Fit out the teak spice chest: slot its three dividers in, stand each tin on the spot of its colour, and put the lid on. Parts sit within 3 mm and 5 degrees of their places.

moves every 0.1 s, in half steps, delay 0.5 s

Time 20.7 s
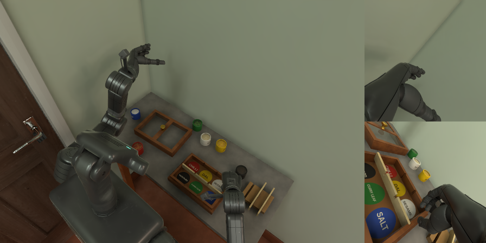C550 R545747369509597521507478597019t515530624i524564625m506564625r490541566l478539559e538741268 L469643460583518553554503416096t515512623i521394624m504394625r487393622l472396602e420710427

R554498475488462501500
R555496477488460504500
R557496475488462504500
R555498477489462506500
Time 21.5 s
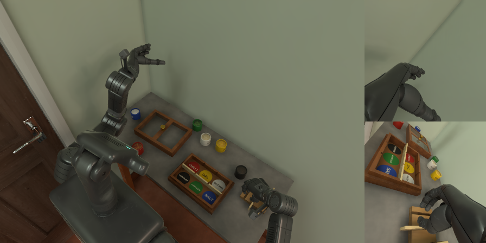C550 R568746359502599513454489588019t515530624i524564625m506564625r490540566l478540559e554723263 L469643460583518553554503416096t515512623i521394624m504394625r487393622l472396602e420710427

R525508487498482501500
hold
R503500498
hold
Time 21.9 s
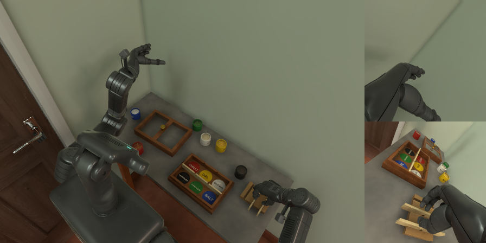C550 R578746354495600507434491574019t515530624i524564625m506564625r490540566l478540559e559718271 L469643460583518553554503416096t515512623i521394624m504394625r487393622l472396602e420710427

R499498498500500500500
R497498500
R497508500
R497524500
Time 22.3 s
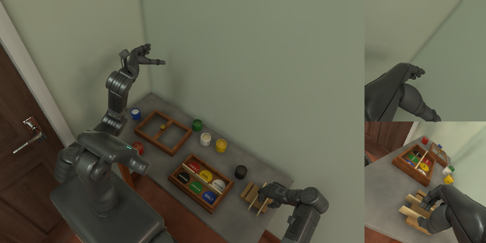C550 R583747352493600505426491567019t515530624i524564625m506564625r490540566l478540559e561715276 L469643460583518553554503416096t515512623i521394624m504394625r487393622l472396602e420710427

R497534500
R497534500
R497524500
hold
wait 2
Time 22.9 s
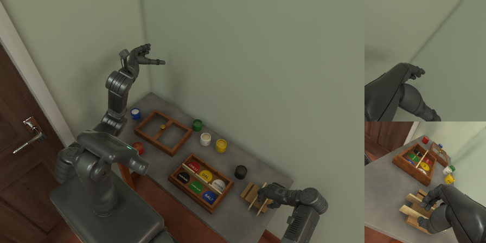C550 R583750352493600505426491567019t515530624i524564625m506564625r490540566l478540559e560716276 L469643460583518553554503416096t515512623i521394624m504394625r487393622l472396602e420710427

Rt500502500i500497500m500497500
Rt500505500i500495500m500495500
Ri500495500
Rt500504500i500495500m500495500
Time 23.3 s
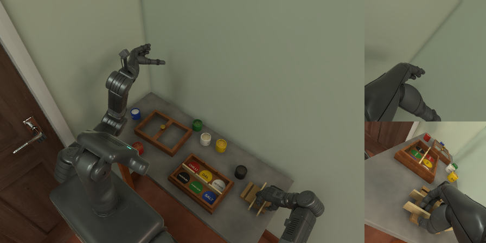C550 R583755352493600505426491567019t515530624i524564625m506564625r490540566l478540559e559718277 L469643460583518553554503416096t515512623i521394624m504394625r487393622l472396602e420710427

Rt500504500i500495500m500495500
Rt500504500i500495500m500495500
Rt500504500i500494500m500495500
Rt500501500i500497500m500499500
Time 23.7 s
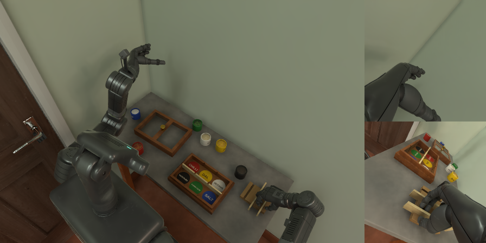C550 R583755352493600505426491567016t515531624i524562625m506562625r490540566l478540559e559718277 L469643460583518553554503416096t515512623i521394624m504394625r487393622l472396602e420710427

Rt501508497i499496498m500496498r500501499
Rt502516493i498493496m500493495r500500497l500500497
R497494500t503522491i497491496m499491495l501500497
R496474501t502520492i497491496m499491495r500500497
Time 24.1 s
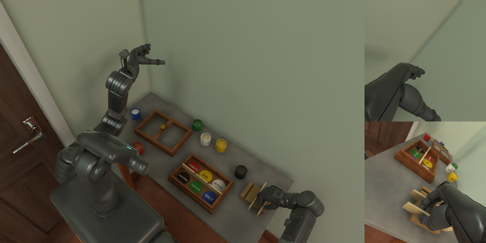C550 R583755352493600505426491567005t515536624i524556626m506556626r490540566l478540559e559718277 L469643460583518553554503416096t515512623i521394624m504394625r487393622l472396602e420710427

R490450503i497490496r500500497l501501498
R466440508506500505500r500500497l500500498
R436442515511498512500r500500497l500500498
R413460520515500516500r500500497l500500498
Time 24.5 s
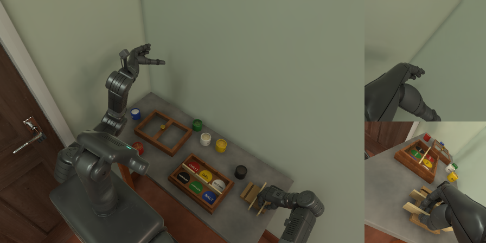C550 R583755352493600505426491567002t515537624i524554625m506555625r490540565l478540559e559718277 L469643460583518553554503416096t515512623i521394624m504394625r487393622l472396602e420710427

R403478524514500519500
R399492525515500521500r500501498l500501498
R399494528517500522500
R397496526518500521500
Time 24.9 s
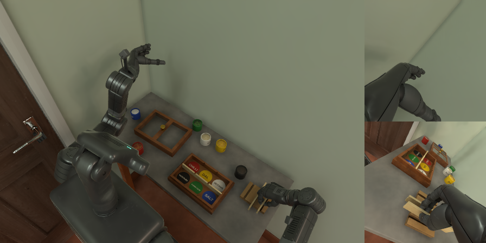C550 R580748353492599507427489567001t515538624i523554625m506554625r490540561l479540555e560717276 L469643460583518553554503416096t515512623i521394624m504394625r487393622l472396602e420710427

R397496526518500521500r499501499l500501499
R399498525517500520500
R406500525514500519500
R418502521513500518500r500501499l500500499
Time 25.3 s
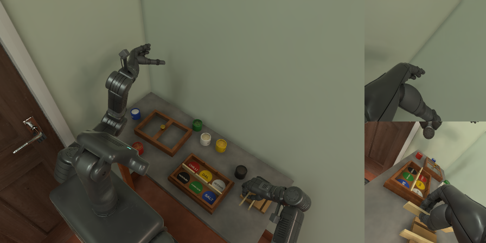C550 R561742358480596517429474565001t515538624i523554625m506554625r490540558l479540553e556723272 L469643460583518553554503416096t515512623i521394624m504394625r487393622l472396602e420710427

R430506517511500514500
R448514514510500510500
R464518509508500507500
R480514503
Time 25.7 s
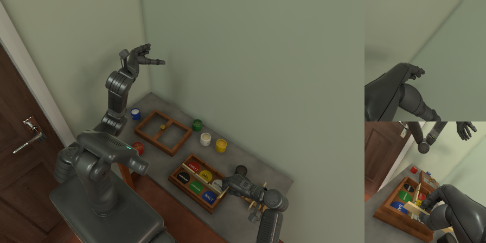C550 R540741364466590528434456561001t515538624i523554625m506554625r490541557l478542552e548732271 L469643460583518553554503416096t515512623i521394624m504394625r487393622l472396602e420710427

hold
hold
hold
R500500500
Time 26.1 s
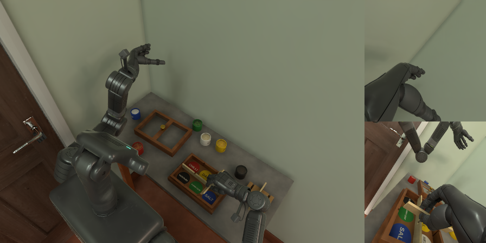C550 R525743368458583535439445557001t515538624i523554625m506554625r490542556l478542551e541739271 L469643460583518553554503416096t515512623i521394624m504394625r487393622l472396602e420710427

R500504500
R500508500500498500500
R500510500
R500510500502498499500
R500508500
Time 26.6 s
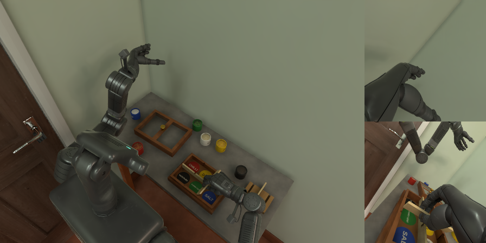C550 R522745369456582536440443556001t515538624i523554625m506554625r490542556l478542551e539740270 L469643460583518553554503416096t515512623i521394624m504394625r487393622l472396602e420710427

R500504497
R502502496
R500500497495500494500
R498498501485500484500
